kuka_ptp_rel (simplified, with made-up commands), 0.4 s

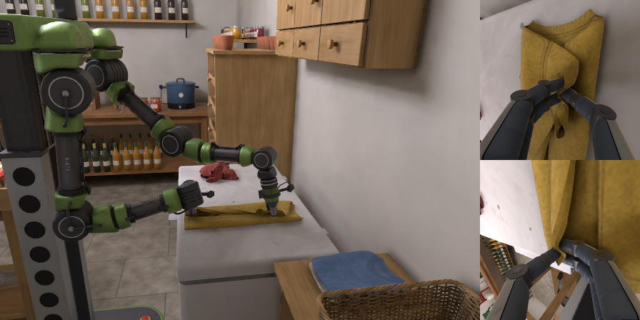R joints -8 -12 115 73 -86 104, 382 5 879, 0 57 -82, 1 -82 -57, 0, tips 0 -6 145, 12 7 146, -12 8 146. L joints -30 47 46 4 -80 113, 685 -57 887, 21 49 -85, 1 -87 -50, 0, tips 0 9 145, 12 -4 147, -12 -3 147. Torso joints 617. Base. Camera 389 -1193 1484, 14 94 -32, 99 -15 1

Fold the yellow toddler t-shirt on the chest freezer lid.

R: PTP_REL {A1 -2.32, A2 0.28, A3 0.17, A4 -1.30, A5 1.86, A6 1.20}
L: PTP_REL {A1 1.14, A2 -1.41, A3 2.58, A4 0.91, A5 -1.49, A6 -0.49}
L: GRIP(0.3)
